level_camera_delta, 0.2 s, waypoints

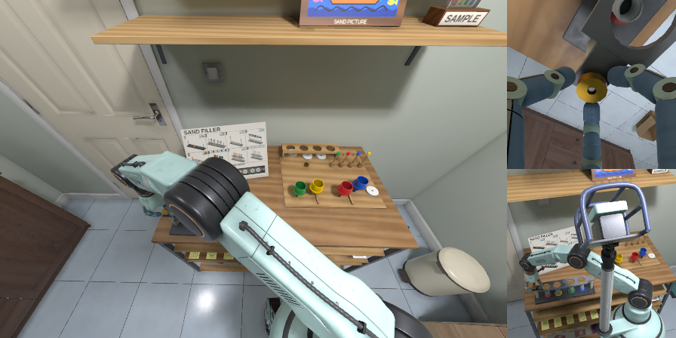R -351 623 309, -3 100 1, 4 1 -100, 36, tips 0 -26 146, 22 13 146, -23 13 147. Base. Head 0 50. Camera 768, 0 76 64, 100 0 0

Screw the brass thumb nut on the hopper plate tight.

R500500500501441499500t500500500i500500500m500500500 E499500
